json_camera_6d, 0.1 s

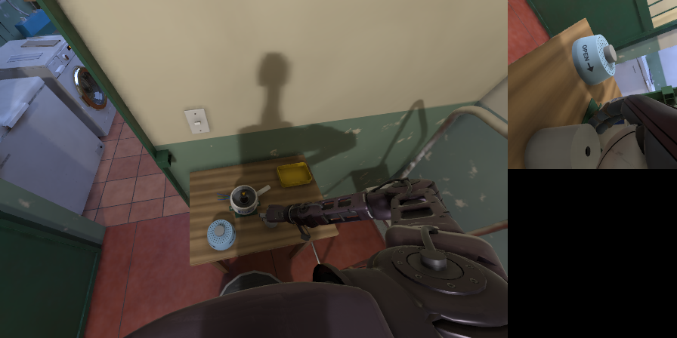R 76 192 754, -3 17 98, -100 4 -3, 67, tips 13 -1 104, 20 78 105, 5 79 105, -8 33 53, -18 33 48. Base. Head -13 56. Camera 797, 0 -57 -82
{"arm": {"position": [0.076, 0.192, 0.754], "rotation": [0.045, 0.984, -0.172, -0.999, 0.039, -0.033], "gripper": 0.067, "thumb": [0.013, -0.001, 0.104], "index": [0.020, 0.078, 0.105], "middle": [0.005, 0.079, 0.105], "ring": [-0.008, 0.033, 0.053], "little": [-0.018, 0.033, 0.048]}, "base": [0.000, 0.000, 0.000], "head": [-0.223, 0.969]}

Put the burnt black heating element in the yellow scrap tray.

{"arm": {"position": [0.069, 0.166, 0.723], "rotation": [0.057, 0.983, -0.174, -0.998, 0.050, -0.042], "gripper": 0.066, "thumb": [0.013, -0.001, 0.104], "index": [0.020, 0.078, 0.105], "middle": [0.006, 0.078, 0.105], "ring": [-0.008, 0.034, 0.056], "little": [-0.018, 0.033, 0.049]}, "base": [0.000, 0.000, 0.000], "head": [-0.221, 0.967]}
